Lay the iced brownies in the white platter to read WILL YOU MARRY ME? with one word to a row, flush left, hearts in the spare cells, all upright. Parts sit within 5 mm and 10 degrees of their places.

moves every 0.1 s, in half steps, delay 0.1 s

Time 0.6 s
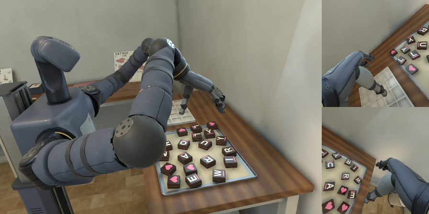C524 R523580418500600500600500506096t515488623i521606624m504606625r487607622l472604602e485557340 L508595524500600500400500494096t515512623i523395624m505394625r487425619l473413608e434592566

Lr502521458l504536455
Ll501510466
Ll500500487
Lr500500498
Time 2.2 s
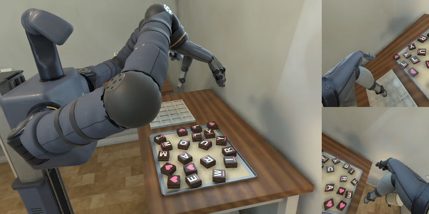C524 R523558418500600500600500506096t515488623i521606624m504606625r487607622l472604602e485537341 L508572524500600500400500494096t515512623i523394624m506394625r490460566l479461560e435573566

R498460500e500460498 L500460500e500460500
R498462500e500460498 L500464500e496458501
R500474498e501466496 L498474500e491464503
R500490498 L498488500e491480503
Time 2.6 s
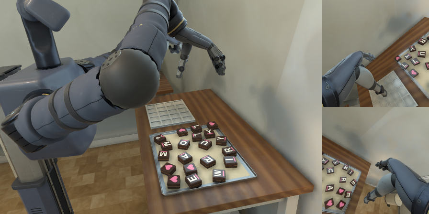C524 R523550418500600500600500506096t515488623i521606624m504606625r487607622l472604602e485528340 L508564524500600500400500494096t515512623i523394624m506394625r490460566l479461560e435563566

R500498500
hold
hold
hold
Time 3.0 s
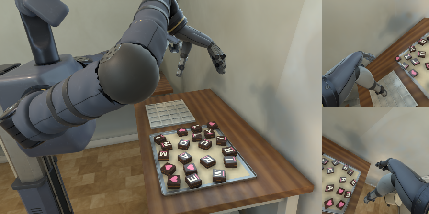C524 R523549418500600500600500506096t515488623i521606624m504606625r487607622l472604602e485525340 L508564524500600500400500494096t515512623i523394624m506394625r490460566l479461560e433561566

R498498498 L501502494t500497501i500506501m500503500
R499498496 L503510484500498500500t500489501i500515501m500512500
R499500494 L508526465500494500500t500488501i501514501m500512500
R499500492 L515544446500492500500t500488500i501511500m500512500
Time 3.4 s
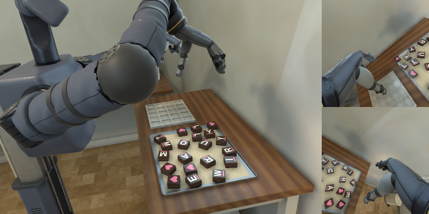C524 R523549417500600500600500506096t515488623i521606624m504606625r487607622l472604602e485525340 L508565521500600500400500493086t515505625i523406626m506402625r490460566l479461560e434561566

R498500487 L521560426500488500500t500489500i500511500m500512500
R499500484 L523568415500486500500t500488500i500504500m500512500
R499500484 L524572409500486500500t500494500i500504500m500505500
R497500483 L524574407500486500500t500496500i500503500m500504500
